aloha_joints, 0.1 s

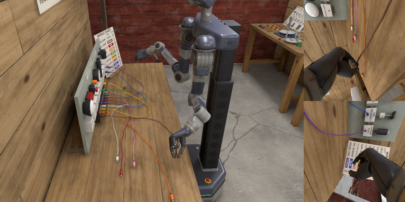R joints 4 7 46 114 24 -67 -94, 422 -488 971, 32 -69 -64, 90 43 0, 13, tips 15 27 125, 15 66 125, 6 44 74, -10 41 66, -21 40 59. L joints 89 -9 -7 110 45 -62 -118, 256 557 898, 15 76 -64, -98 19 0, 2, tips 15 -34 124, 16 -59 126, 7 -44 64, -10 -41 57, -22 -42 52. Torso joints 635. Base. Camera 424 1415 1733, -5 -85 -52, -100 6 0
[1.553, -0.154, -0.122, 1.925, 0.782, -1.087, -2.066, 0.02, 0.015, -0.034, 0.124, 0.016, -0.059, 0.126, 0.007, -0.044, 0.064, -0.010, -0.041, 0.057, -0.022, -0.042, 0.052, 0.078, 0.122, 0.800, 1.986, 0.423, -1.171, -1.643, 0.13, 0.015, 0.027, 0.125, 0.015, 0.066, 0.125, 0.006, 0.044, 0.074, -0.010, 0.041, 0.066, -0.021, 0.040, 0.059, 0.635, 0.000, 0.000, 0.000]

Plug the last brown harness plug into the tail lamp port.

[1.548, -0.029, -0.079, 1.997, 0.837, -1.341, -2.035, 0.00, 0.017, -0.046, 0.120, 0.018, -0.048, 0.122, 0.007, -0.045, 0.063, -0.010, -0.042, 0.057, -0.021, -0.042, 0.052, 0.078, 0.123, 0.799, 1.985, 0.422, -1.170, -1.643, 0.13, 0.015, 0.027, 0.124, 0.015, 0.065, 0.125, 0.006, 0.044, 0.074, -0.010, 0.041, 0.066, -0.022, 0.040, 0.058, 0.635, 0.000, 0.000, 0.000]
